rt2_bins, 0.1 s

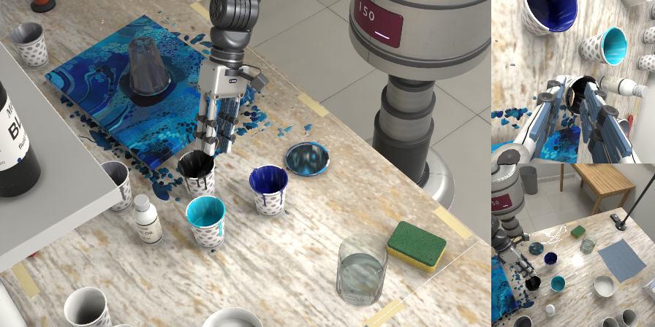R 628 43 128, 47 27 -84, 87 -1 49, 29. Camera 1056 825 1133, -34 -54 -77, -80 60 -6

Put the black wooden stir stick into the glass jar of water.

0 128 128 128 128 128 128 255
